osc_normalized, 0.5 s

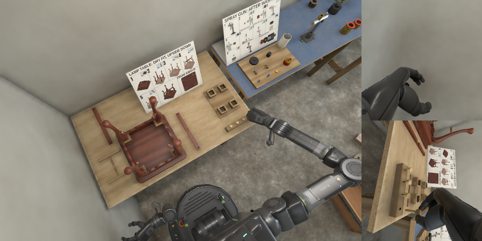R 466 -499 105, 48 -44 -76, 68 73 0, 5, tips 15 32 124, 16 58 125, 6 45 63, -10 41 57, -22 41 51. L 263 394 83, 38 82 -43, 58 -57 -58, 54, tips 15 -12 125, 24 -81 126, 6 -82 126, -10 -40 66, -21 -39 60. Base. Camera 327 57 1181, 27 -15 -95, -49 -87 0

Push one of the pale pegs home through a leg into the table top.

[0.425, 0.271, 0.149, 0.384, 0.062, -0.137, 1.00, 0.000, 0.000, 0.000, 0.000, 0.000, 0.000, 0.000, 0.000, 0.000, -0.006, 0.011, -0.005, 0.000, 0.000, 0.000, 0.000, -0.001, 0.000, 0.000, 0.000, 0.000, -0.14, 0.000, 0.000, 0.000, 0.000, 0.000, 0.000, 0.000, 0.000, 0.000, 0.000, 0.000, 0.000, 0.000, 0.000, 0.000, 0.000, 0.000, 0.000]
